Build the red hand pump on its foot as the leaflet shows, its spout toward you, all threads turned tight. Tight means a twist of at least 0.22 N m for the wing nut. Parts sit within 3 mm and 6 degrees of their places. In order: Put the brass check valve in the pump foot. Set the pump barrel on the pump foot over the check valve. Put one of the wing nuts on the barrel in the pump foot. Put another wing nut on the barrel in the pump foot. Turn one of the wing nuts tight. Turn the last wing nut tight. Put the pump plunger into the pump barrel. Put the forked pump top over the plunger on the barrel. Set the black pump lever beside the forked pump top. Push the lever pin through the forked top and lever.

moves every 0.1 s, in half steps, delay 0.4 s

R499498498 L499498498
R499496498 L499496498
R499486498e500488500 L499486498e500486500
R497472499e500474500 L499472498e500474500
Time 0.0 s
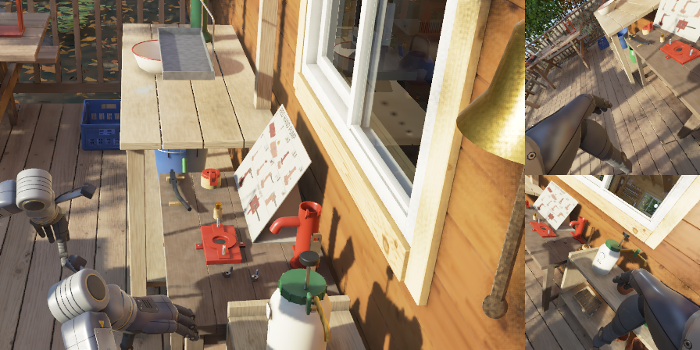C527 R465702492505597523583484553096t515488623i521606624m504606625r487607622l472604602e472699408 L401719582517599497527492404096t515512623i521394624m504394625r487393622l472396602e328697566

R496460498e499464503 L496460498e503466501
R498452497e500458504 L496452498e504460500
R499450498e499456503 L499452498e504456500
R499460498e501462502 L499460498e503462501
R499460498e501462502 L499460498e503462501
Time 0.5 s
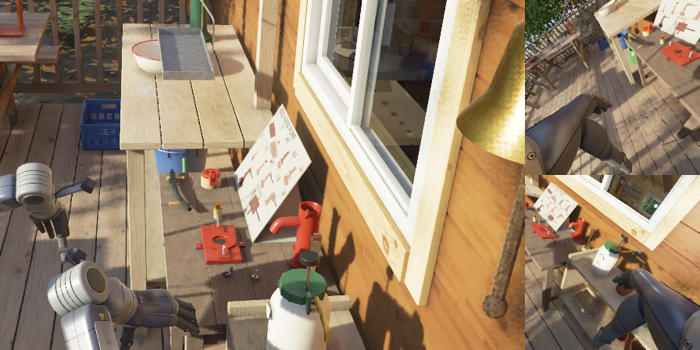C527 R465698492504597523583484553096t515488623i521606624m504606625r487607622l472604602e472695408 L401715582517599497527492404096t515512623i521394624m504394625r487393622l472396602e328694566

R499458498e500460500 L499456498e503456501
R497458499e500460500 L499458498e503458501
R499460498e500460500 L499458498e502460499
R499462498e500464500 L499462498e502464499
R499468498e501470502 L499468498e503468501
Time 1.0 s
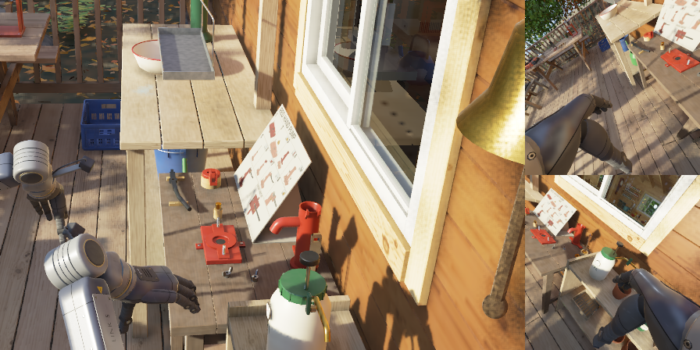C527 R465686492504597523583484553096t515488623i521606624m504606625r487607622l472604602e472684408 L401703582517599497527492404096t515512623i521394624m504394625r487393622l472396602e328683566

R499462498e501464502 L499462498e503464501
R497456499e501458502 L499456498e503458501
R496454498e500456500 L499454498e500456500
R498458497e500460500 L497458499e500458500
R499466498e501466497 L497466499e500464500
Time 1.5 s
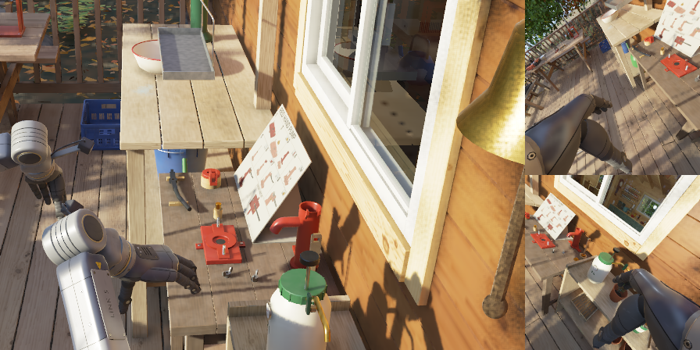C527 R465676492504597523583484553096t515488623i521606624m504606625r487607622l472604602e472674408 L401693582517599497527492404096t515512623i521394624m504394625r487393622l472396602e328672566

R499478498e501476497 L498478497e498474501
hold
hold
hold
hold
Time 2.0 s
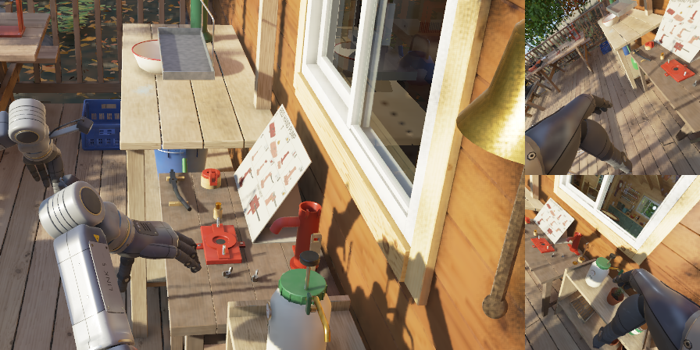C527 R465665492505597523583484553096t515488623i521606624m504606625r487607622l472604602e472662408 L401682582517599497527492404096t515512623i521394624m504394625r487393622l472396602e328661566

hold
B501500499
B508503493
L500498500 B519508482
B531512470
B540515462
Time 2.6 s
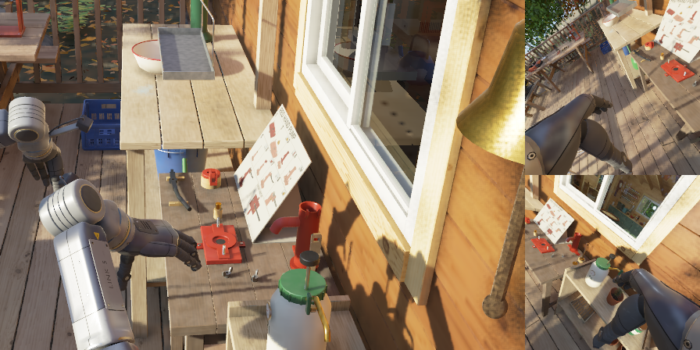C527 R465665492504597523583484553096t515488623i521606624m504606625r487607622l472604602e472661407 L401682582517599497527492404096t515512623i521394624m504394625r487393622l472396602e328659566

B546516457
B547517456
B543515459
B536513466
B526509475
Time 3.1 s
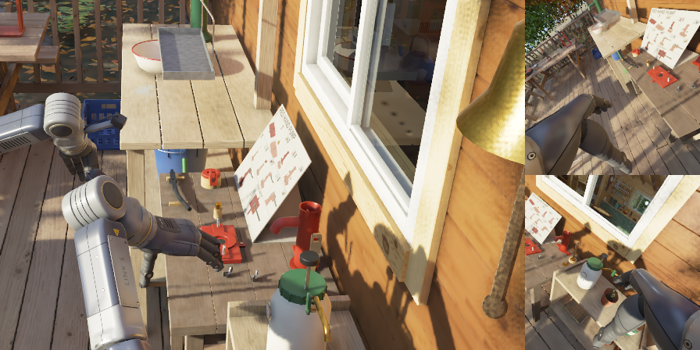C527 R477665494507597522588484544096t515488623i521606624m504606625r487607622l472604602e475661409 L422682590516599495518492402096t515512623i521394624m504394625r487393622l472396602e344659578

B513505487
B503503496
B500505499
B503511497
B506518496
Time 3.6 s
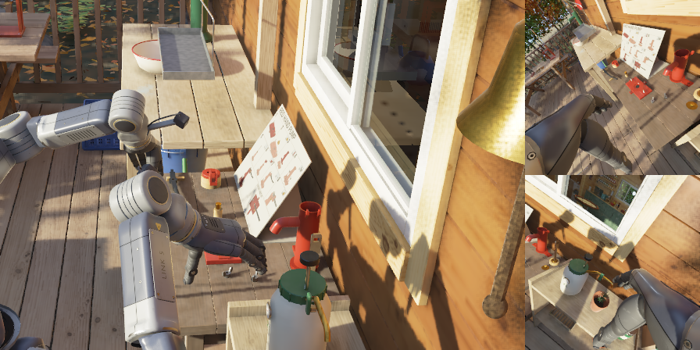C527 R493665496509597521593484533096t515488623i521606624m504606625r487607622l472604602e481661411 L451682598515599493505492400096t515512623i521394624m504394625r487393622l472396602e375659597

B508524494
B510529493
B512533491
B514538490
B515543489
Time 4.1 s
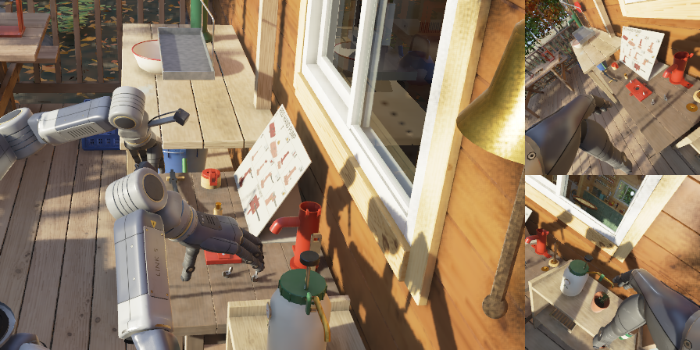C527 R492664498510597521593484532096t515488623i521606624m504606625r487607622l472604602e479661415 L451681601516599493504493400096t515512623i521394624m504394625r487393622l472396602e376659602

B516547488
B517551487
B519555486
B520559485
B521561484
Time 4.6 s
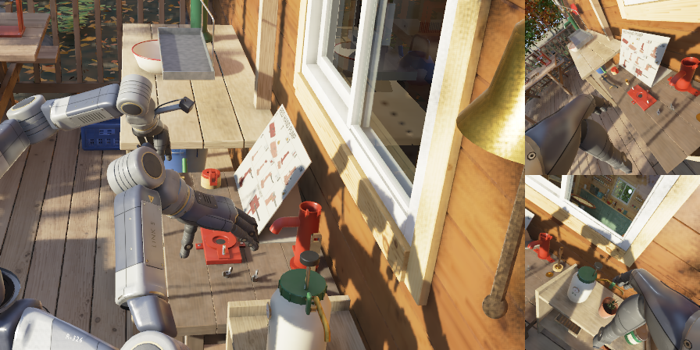C527 R489665515510597521595484528096t515488623i521606624m504606625r487607622l472604602e474661431 L452681620515599493500492400096t515512623i521394624m504394625r487393622l472396602e377659622

B522564483
B523566483
B524567483
B524568483
B524569482
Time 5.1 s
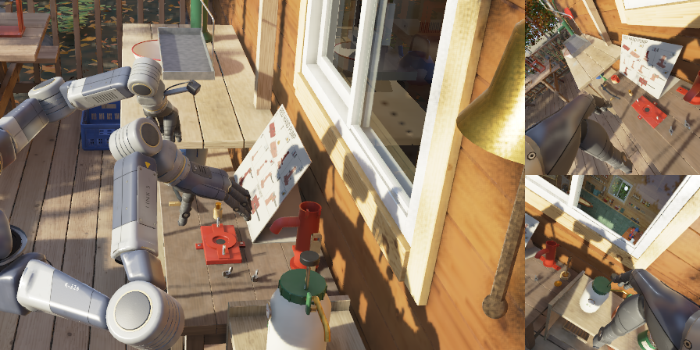C527 R485665542512597520596484523096t515488623i521606624m504606625r487607622l472604602e466661457 L455682648515599491495492400096t515512623i521394624m504394625r487393622l472396602e380659653

B524569482
B524569482
B524568482
B524567483
B523566483
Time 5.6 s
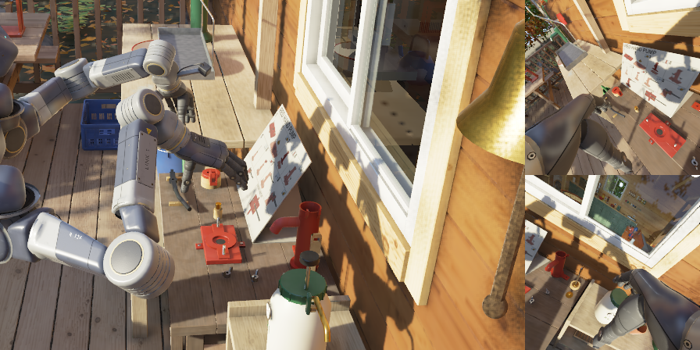C527 R484665573513597519597484516096t515488623i521606624m504606625r487607622l472604602e458661489 L460682681514599490488492401096t515512623i521394624m504394625r487393622l472396602e385659690

B522564484
B521560484
B520557485
B519554486
B517551487
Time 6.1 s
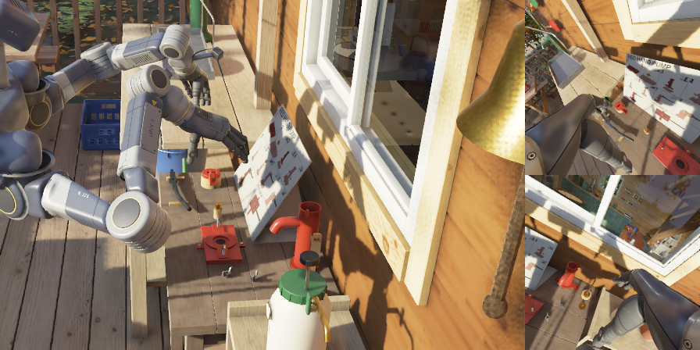C527 R484665603514597518598484510096t515488623i521606624m504606625r487607622l472604602e453661521 L467682713513599489482492402096t515512623i521394624m504394625r487393622l472396602e394659727

B516546488
B514542489
B513537491
B511532492
B509527493
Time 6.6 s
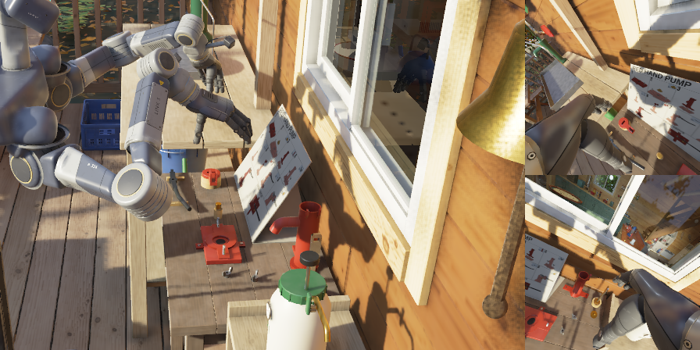C527 R485665628515597517599484505096t515488623i521606624m504606625r487607622l472604602e450661549 L475682738513599489476492403096t515512623i521394624m504394625r487393622l472396602e402659757

B507522494
B505516496
B503510497
hold
hold
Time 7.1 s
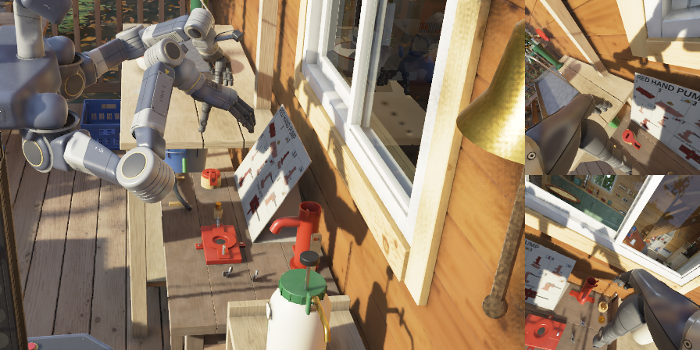C527 R487665643516597517599484501096t515488623i521606624m504606625r487607622l472604602e449661566 L480682753513599488473492404096t515512623i521394624m504394625r487393622l472396602e408659776

hold
hold
hold
hold
hold
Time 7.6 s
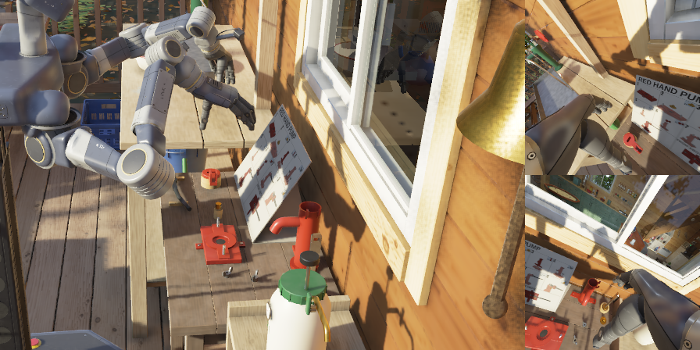C527 R487664645516597517599484501096t515488623i521606624m504606625r487607622l472604602e448661570 L481682756513599488472492404096t515512623i521394624m504394625r487393622l472396602e410659781

Li499500500m500513500r500505501
Li496500500m500539491r500528499l501515506
Li495500500m501557468r501560478l505546502
Li495500500m502548453r502560452l507564478
Lm502524459r503536447l506549454
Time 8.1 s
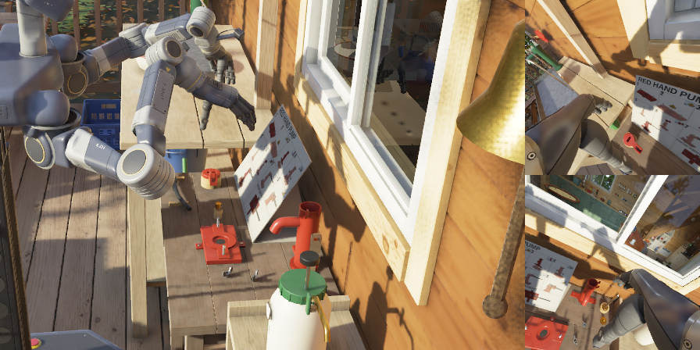C527 R487665645516597517599484501096t515488623i521606624m504606625r487607622l472604602e449661570 L481682756512599488473492404096t515512623i521394624m504394625r487393622l472396602e410659780

Lm501506478r502509465l503521458
Ll500500478
Ll500499493
Lm500500499r500500499l500499497
Ri499500500m500493500r500499500 Ll501500498
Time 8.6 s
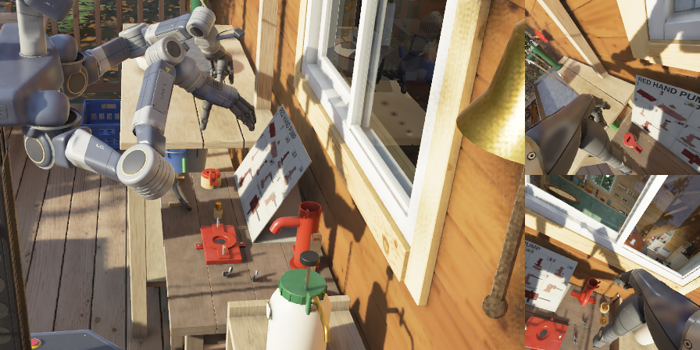C527 R487665645516597517599484501096t515488623i521606624m504606625r487607622l472604602e449661570 L481682756512599488472492404072t515512623i515395624m506456578r490460573l478463574e410659780

Ri497500500m500467494r500480501l501492504
Ri495500500m501444473r501448487l503463506 Ll501500499
Ri495500500m502448456r502437457l507439486
Rm501470460r502456447l507444457
Rr502484459l505472452
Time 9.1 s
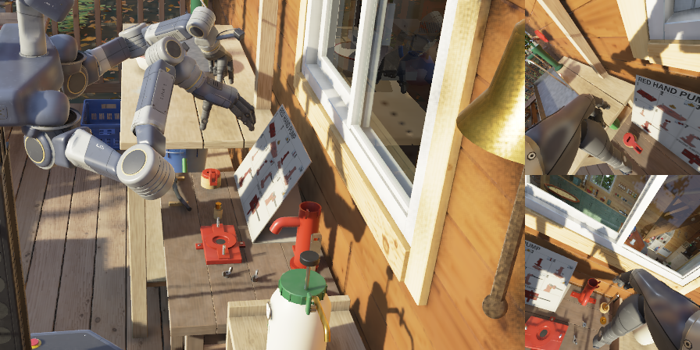C527 R487665645516597517599484501096t515488623i521606624m504602625r487606622l472604602e449661570 L481682756512599488472492404072t515512623i515395624m506456574r490460566l478461560e410659780

Rr501498486l501496470
Rm501500494r500500498l500501493
Rr500500498l500500498
Rr500501496
Rm500500499
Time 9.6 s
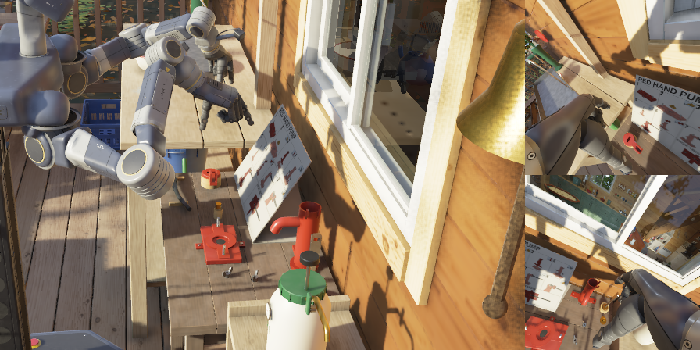C527 R487665645516597517599484501072t515488623i515605624m506544579r490540570l479538565e449661570 L481682756512599488472492404072t515512623i515395624m506456574r490460566l479461560e410659780

hold
hold
hold
hold
hold
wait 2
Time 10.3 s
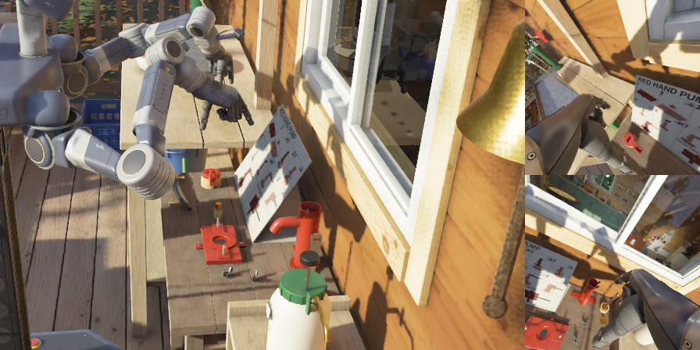C527 R487665645516597517599484501072t515488623i515605624m506544574r490540566l479539560e449661570 L481682756512599488472492404072t515512623i515395624m506456574r490460566l479461560e410659780

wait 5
R505518492502496499500t500502501i500494502e488512481 L496512493498512497500t500498501i500506502e481504512
R511540484503492501500t500510502i500484502e478536469 L492528488497526495500t500490502i500516502e465502523
R518564472504488500500t500512501i500484501e473568461 L489536483496534493500t500488501i500516501e450502529
R526582467506488498500t500513501i500488500e462592463 L488540481495536492500t500487501i500511500e451514527
R530594462508492497500t500509500i500491499e451602465 L488544481495536492500t500491500i500509499e457536522
R531598464511498498500i500488500e446602470 L490546480495534492500i500512500e463548521
R531598464512506497500t500503498i500488500e443598482 L489548479495534492500t500497498i500512500e465562515
R529596463511514495500t500508499i500488500e442592492 L489552479494536490500t500492499i500512500e464574511
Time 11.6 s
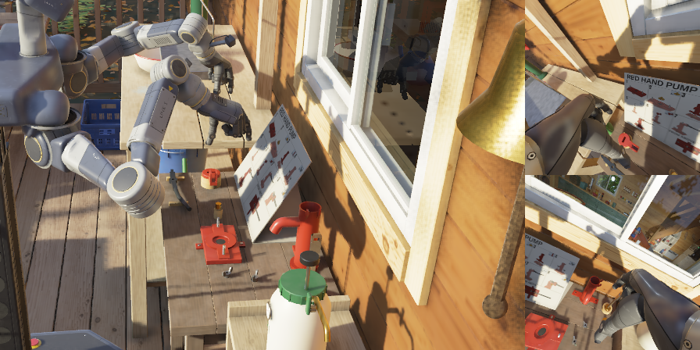C527 R490675641515597520598484507055t515496624i515589626m506544574r490540566l479539560e444669564 L480688753514598483454491412055t515504624i515411626m506456574r490460566l479461560e403659784

R527594464512522497500t500511500i500495500e443586500 L488560477494536490500t500489500i500505500e460574509
R526592467512528497500t500512500i500495500e447580510 L486568474494534490500t500489500i500505500e456572505
R525584468512532497500t500511500i500496500e457572518 L484578467494532490500t500489500i500504500e454576498
R521572473512536497500t500510500e465564523 L481588462494530490500t500490500e452578492
R518562477512536497500t500503500i500494499l500500499e472554527 L479594459495524489500t500497500i500506499r500500499e453578485
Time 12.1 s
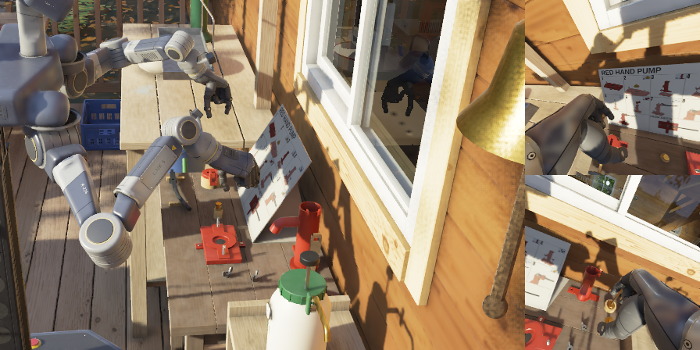C527 R499702632518594529598481501035t515508624i515574625m506544574r490540566l479539560e430695557 L477702747515595473427492432036t515492624i515426625m506456574r490460566l479461560e392673790

R515556479511536498500t501516497i502482495m500500497r500500498l501501498 L480594458495516489500t501484497i502519495m500500498r500500497l500500498e456578478
R513550480509536499500t500502500i500498500m500499500r500499500l500500499 L480592458495506492500t500499500i500501500m500500501r501500500l500500499e465570475
R513546483508536497500t501514497i501490497m500500498r500500498l500500499 L481584462496498493500t500486497i501509497m500500499r500500499l500500499
R512544485508536497500t499495501i498511502m500500502r500500501l500500501 L486564471498496497500t499504501i498489502m500500501r500500502l500500501
R510542486511536498500 L490540480499496498500
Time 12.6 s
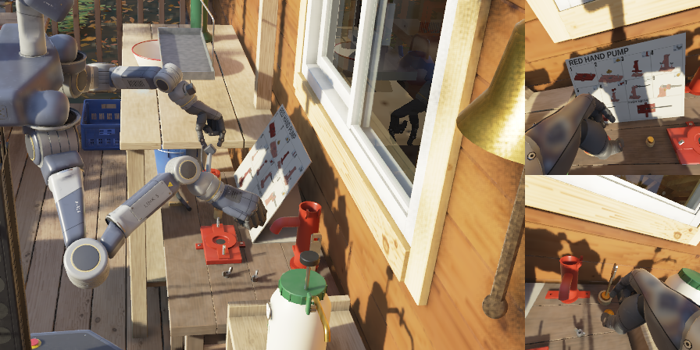C527 R506722624530590533593481468019t515522624i515567625m506544574r490540566l478539560e418714562 L473725737515592465411497454019t515479624i515432625m506456574r490460566l479461560e380694788

R510538486511538498500i499510502 L494520490i499491502r500500501
R509536487509538499500e507520533 L496506498500498500500
R507534489509536499500
R507532489509536499500
R507532489509536499500
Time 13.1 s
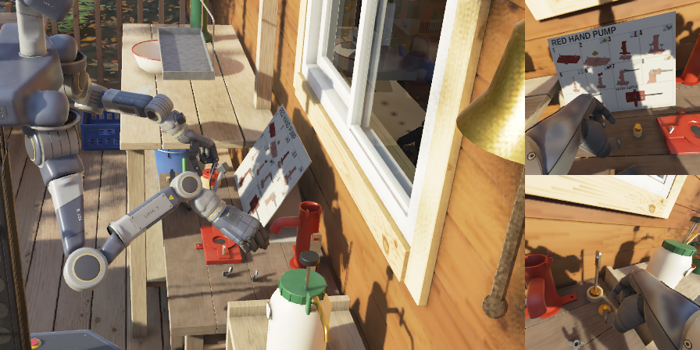C527 R510735620542586529576484437014t515526624i515567625m506544574r490540566l479539559e414725572 L470743729520591462411500454014t515474624i515433625m506456574r490460566l478461559e372709782

R510532489509536499500
R510532489509536499500e525502524 L499498498
R508530490507536500500
R507530489509538499500
R508530490509536499500
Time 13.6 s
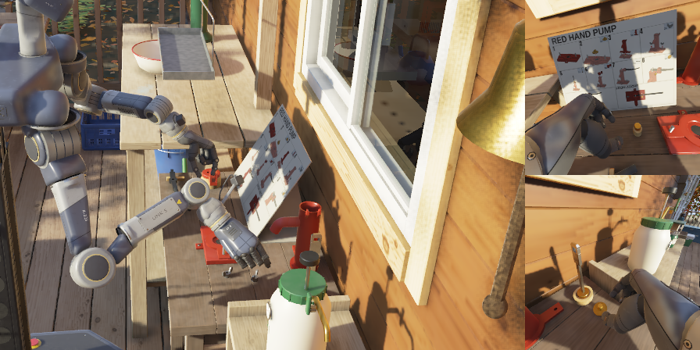C527 R513744616551584520550490414017t515524624i515569625m506544574r490540566l479539560e416731581 L470743729520591463412500453017t515475624i515431625m506456574r490460566l478461559e372710781

R506528491507532500500
R505522492507526500500
R502514496504516500500
hold
R499498498
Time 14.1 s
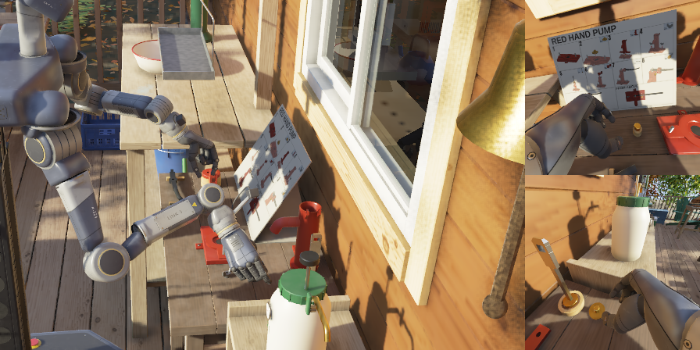C527 R516753613556582508518497402017t515524624i515569625m506544574r490540566l479539560e422731588 L470743729520591463412500453017t515475624i515431625m506456574r490460566l478461559e372710781

hold
hold
hold
hold
R499498498 L497500499
hold
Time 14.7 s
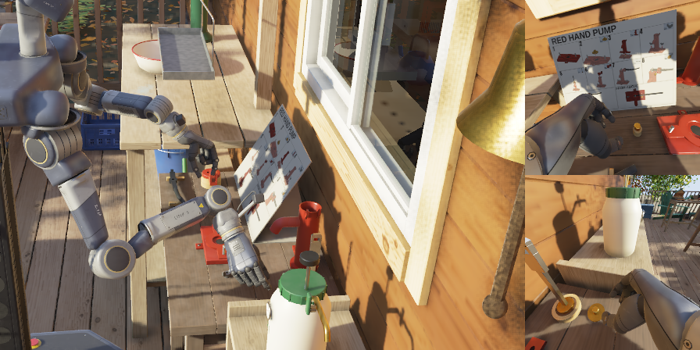C527 R517755613557582505509500400017t515524624i515569625m506544574r490540566l479539560e425731591 L470743729520591463412500453017t515475624i515431625m506456574r490460566l478461559e372710781

L497498499
R497498499
hold
R502506499
R509518499
R517530501e511494502
R524542501e518490505
R527544502
R524540501
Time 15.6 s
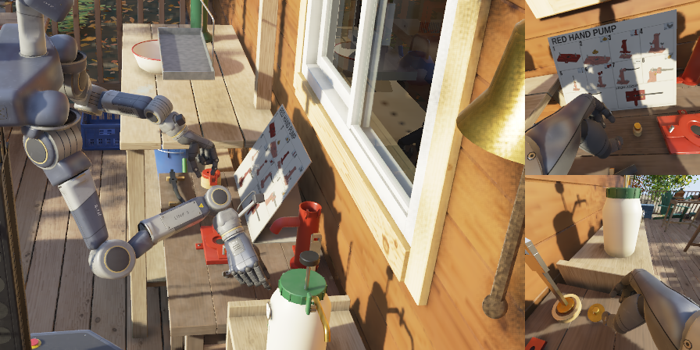C527 R517756612557582505509500400017t515524624i515569625m506544574r490540566l479539560e425731591 L470743729520591463412500453017t515475624i515431625m506456574r490460566l478461559e372710781

R519530500
R514520500
R507512500
R503504501
hold
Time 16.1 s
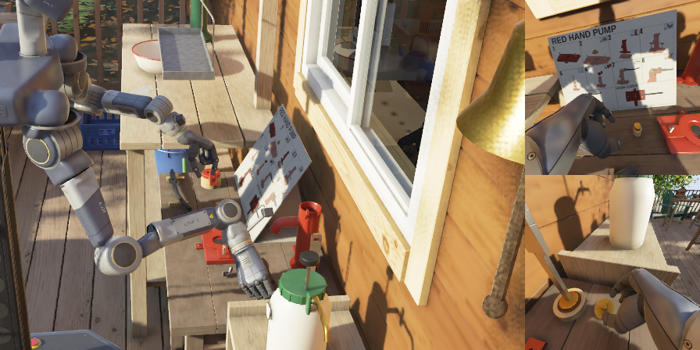C527 R524766613557582505509500400017t515524624i515569625m506544574r490540566l479539560e428729593 L470743729520591463412500453017t515475624i515431625m506456574r490460566l478461559e372710781

hold
hold
Rt501505500i500497500
hold
Rt500505500i500497500
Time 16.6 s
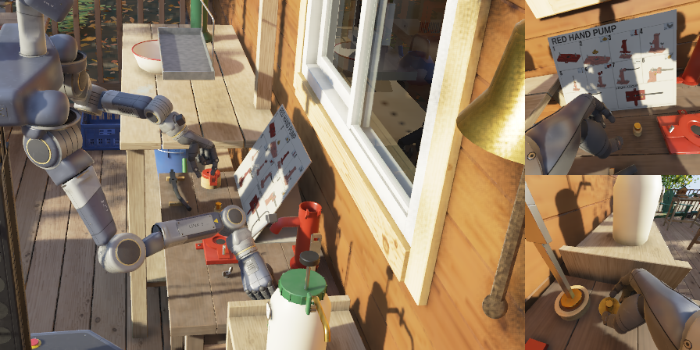C527 R527770613557582505509500400017t515524624i515569625m506544574r490540566l479539560e430729595 L470743729520591463412500453017t515475624i515431625m506456574r490460566l478461559e372710781

Rt500504500i500496500
Rt500503500
Rt500503500i500496500
Rt500503500i500496500
Rt500504500i500496500
Ri500496500
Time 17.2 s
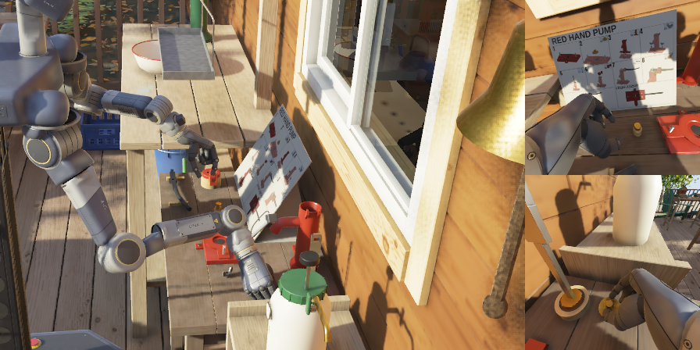C527 R526770613557582505509500400009t515530624i515565625m506544574r490540566l479539560e430729595 L470743729520591463412500453017t515475624i515431625m506456574r490460566l478461559e372710781

Rt499500500i500499500
Rt500505498i501495498m500500499r500500499l500500499
Rt501510497i502490497m500500497r500500497l500500497
Rt501513496i502488496l501500497
Rm500500497r500500497
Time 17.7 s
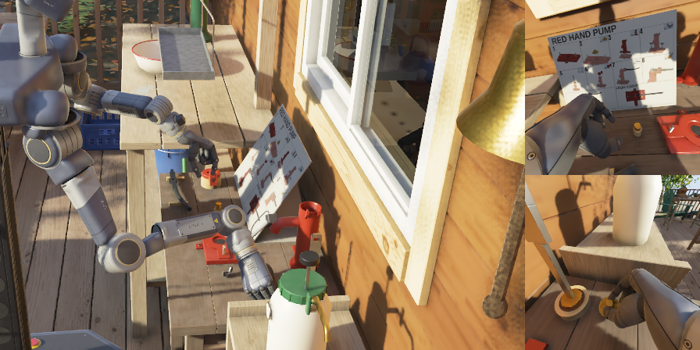C527 R526770613557582505509500400004t515533625i515561626m506544574r490540566l479539560e430729595 L470743729520591463412500453017t515475624i515431625m506456574r490460566l478461559e372710781

R497498499m500500497r500500497l501501498
Rm500500497l501501498
Rm500500497r500500497l500500498
Rm500500497r500500497l500500498
hold
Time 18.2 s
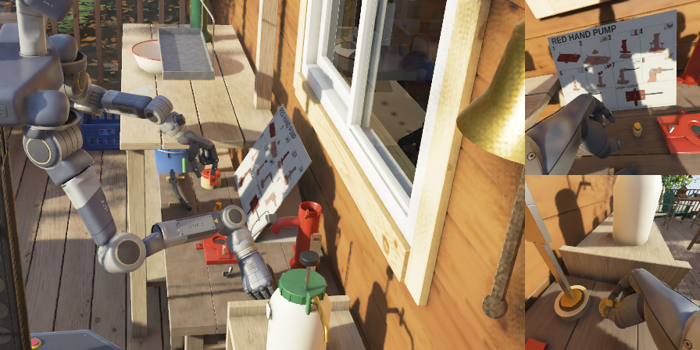C527 R526770613557582505509500400002t515534624i516560625m507544571r490540563l479539557e430729595 L470743729520591463412500453017t515475624i515431625m506456574r490460566l478461559e372710781

R498490501m500500497r500501497l500501498
R496474505
R490464521500494500500t502512496m500500497l500501498
R477468543500488500500
R466474566500482500500m500501498r499501499l500501499e495506503
R460474587500478500500e497504507
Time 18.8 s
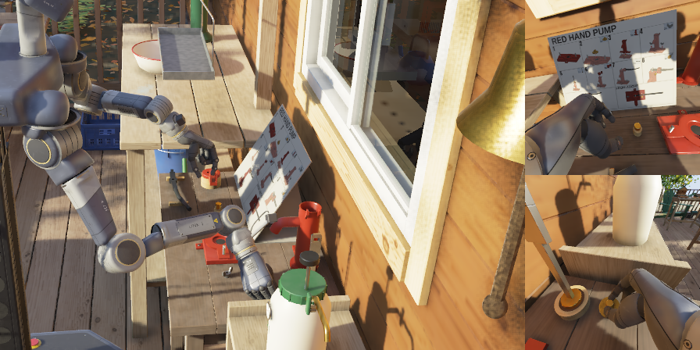C527 R526769613557582505509500400003t515534624i516560625m507544567r490540558l479540553e430729595 L470743729520591463412500453017t515475624i515431625m506456574r490460566l478461559e372710781

R456474594500476500500e499504513
R454474596500474500500i502488496r500502499e501504516
R456472594500474500500e505502518
R457472596500474500500e511500521
R451476595500474500500e509500522
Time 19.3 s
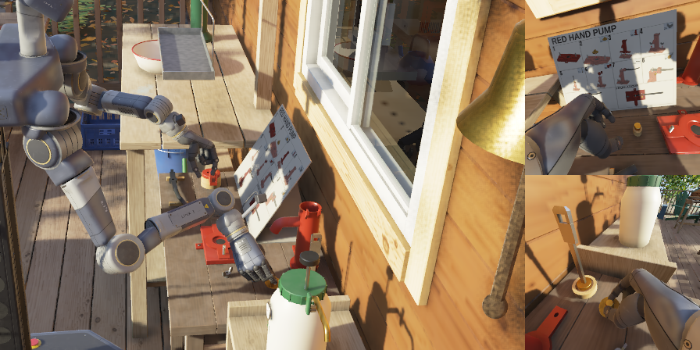C527 R520761628556582512521500402003t515535624i516560625m507545563r490542556l478542551e429730595 L470743729520591463412500453017t515475624i515431625m506456574r490460566l478461559e372710781

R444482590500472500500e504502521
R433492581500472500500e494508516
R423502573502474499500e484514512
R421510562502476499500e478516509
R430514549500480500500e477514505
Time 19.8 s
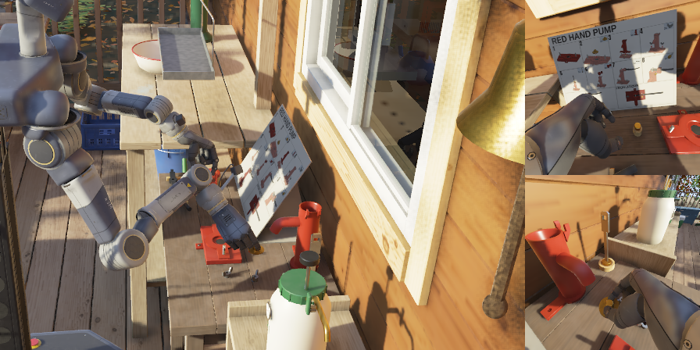C527 R508754655551582525544499410003t515535624i516560625m507545563r490543556l478542551e430730601 L470743729520591463412500453017t515475624i515431625m506456574r490460566l478461559e372710781

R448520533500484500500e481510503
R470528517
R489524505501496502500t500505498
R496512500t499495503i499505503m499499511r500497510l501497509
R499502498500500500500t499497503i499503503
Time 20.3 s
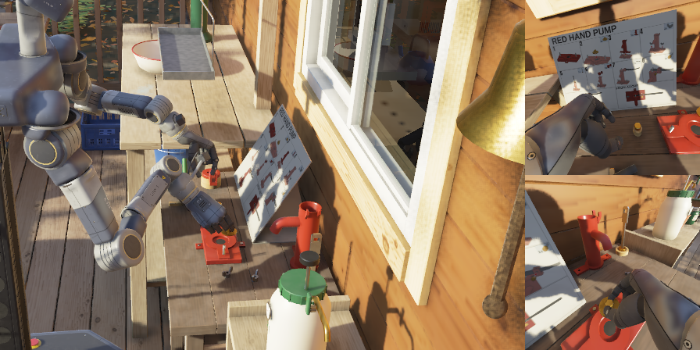C527 R488755674545582536564499423001t516535624i516559625m507545563r490543556l478542551e426734604 L470743729520591463412500453017t515475624i515431625m506456574r490460566l478461559e372710781

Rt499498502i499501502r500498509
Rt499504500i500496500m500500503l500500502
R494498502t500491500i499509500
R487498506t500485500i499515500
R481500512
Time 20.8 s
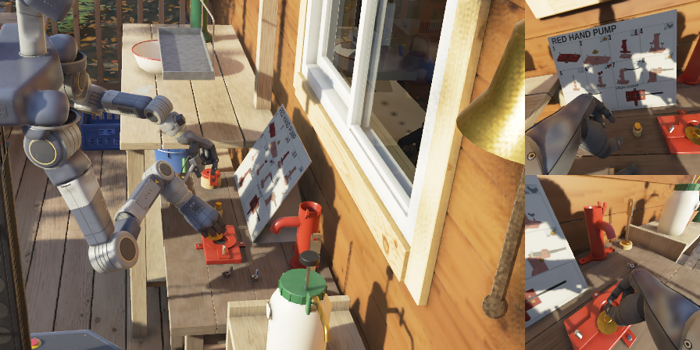C527 R484760677543582538567500426000t516538624i516556625m506543571r490540563l479539558e423735604 L470743729520591463412500453017t515475624i515431625m506456574r490460566l478461559e372710781

R480500513t500492500
R485506510
R492514505
R496520500
R497518499
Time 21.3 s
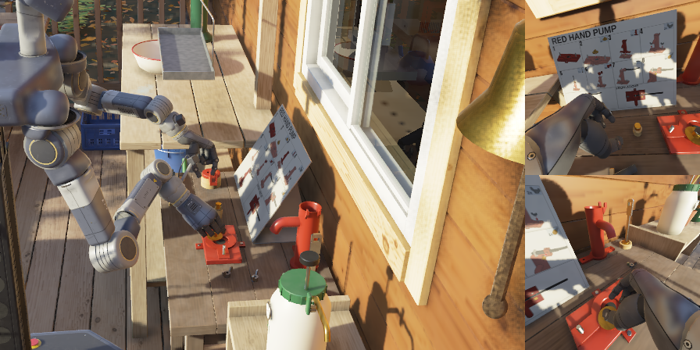C527 R482760678543582538567500426013t515527624i515567626m506544574r490540566l479539560e423735605 L470743729520591463412500453017t515475624i515431625m506456574r490460566l478461559e372710781

R499512498
hold
hold
hold
Rt500506500i500494500
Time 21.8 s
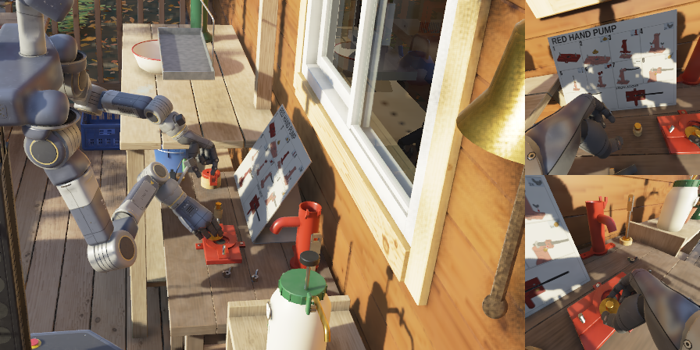C527 R480764680543582538567500426017t515524625i515569626m506544574r490540566l479539560e422736607 L470743729520591463412500453017t515475624i515431625m506456574r490460566l478461559e372710781

hold
Rt500506500i500493500
Rt500505500i501493500
Rt500505500i501493500
Rt500505500i501493500
Rt500501499i500496499
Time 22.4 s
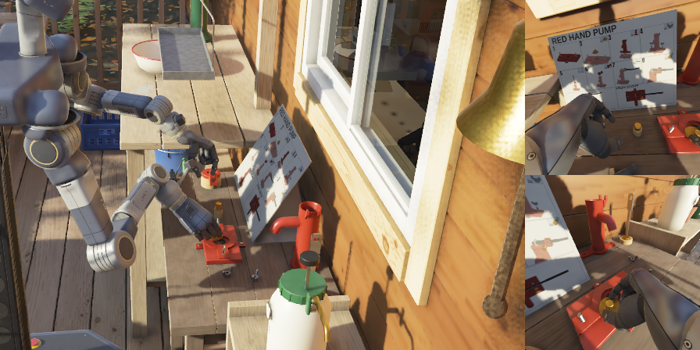C527 R480764680543582538567500425010t515529625i515565626m506544574r490540566l479539560e422736606 L470743729520591463412500453017t515475624i515431625m506456574r490460566l478461559e372710781

Rt500506498i500492497m500500499r500500499l500500499
Rt501511496i502488495m500500497r500500497l501500497
R499500498t501515495i502487495
Rm500500497r500500497
Rm500500497r500500497l501501497
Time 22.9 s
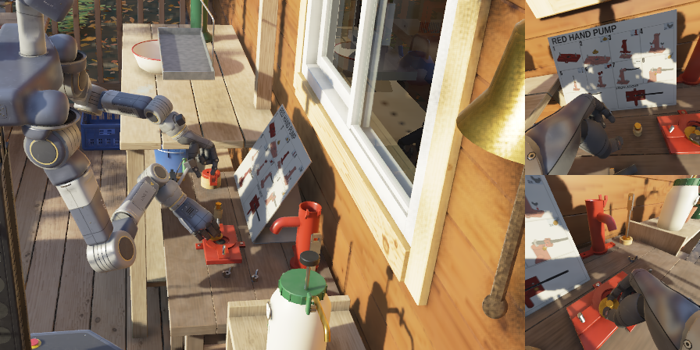C527 R480764680543582538567500426005t515532625i516559626m506544574r490540566l479539560e422736606 L470743729520591463412500453017t515475624i515431625m506456574r490460566l478461559e372710781

Rt501513496m500500497
Rm500500497r500500497
Rm500500497r500500497l500500498
R499494498
R500486496t502513496m500500497r500501497l500500498
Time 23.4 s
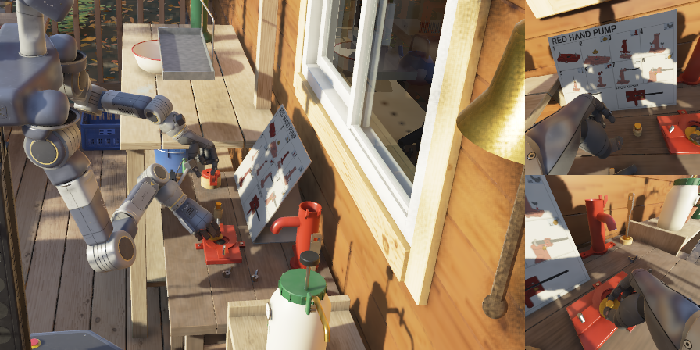C527 R480764680543582538567500426003t515533624i516558626m506544570r490540562l479539556e422736606 L470743729520591463412500453017t515475624i515431625m506456574r490460566l478461559e372710781

R505484492e511494495
R512488485m500500497l500501499
R515494483
R515496483t502514496m500501498r499501499l500501499
R511498488
hold
